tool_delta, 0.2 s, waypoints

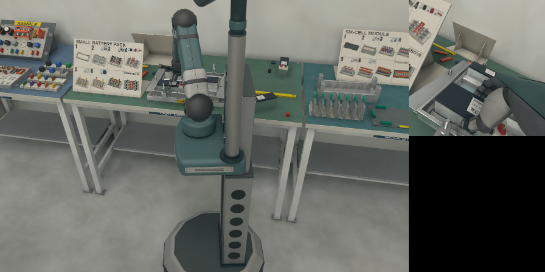R -194 1004 1717, -33 94 7, 19 -1 98, 49, tips 16 13 124, 22 76 126, 4 77 125. Base. Camera 1947, -1 63 78, 100 1 0

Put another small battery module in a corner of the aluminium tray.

R498500502502500501487t500499500i500501500m500501500 B500500500
